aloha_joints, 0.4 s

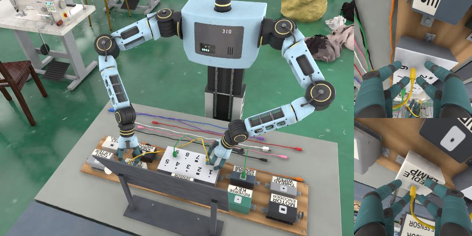R joints 76 57 -115 95 -124 35 118, 521 -283 100, 40 9 -91, -49 87 -12, 43, tips 18 -29 130, 19 30 131, -19 18 131, -19 -12 132. L joints 59 42 -97 103 -113 44 80, 404 55 93, 8 -43 -90, 97 26 -4, 44, tips 19 30 131, 19 -30 131, -19 -14 131, -19 14 131. Torso joints 864. Base. Camera 1119 225 1085, -65 -29 -70, -33 94 -7
[1.029, 0.734, -1.701, 1.796, -1.980, 0.770, 1.389, 0.40, 0.019, 0.030, 0.131, 0.019, -0.030, 0.131, -0.019, -0.014, 0.131, -0.019, 0.014, 0.131, 1.333, 0.997, -2.000, 1.657, -2.159, 0.619, 2.057, 0.39, 0.018, -0.029, 0.130, 0.019, 0.030, 0.131, -0.019, 0.018, 0.131, -0.019, -0.012, 0.132, 0.864, 0.000, 0.000, 0.000]

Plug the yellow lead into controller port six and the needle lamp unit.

[1.029, 0.735, -1.701, 1.796, -1.980, 0.769, 1.389, 0.39, 0.019, 0.030, 0.131, 0.019, -0.030, 0.132, -0.019, -0.014, 0.131, -0.019, 0.014, 0.130, 1.331, 0.993, -2.001, 1.654, -2.156, 0.619, 2.055, 0.39, 0.019, -0.030, 0.131, 0.019, 0.030, 0.131, -0.019, 0.012, 0.129, -0.019, -0.011, 0.131, 0.863, 0.000, 0.000, 0.000]
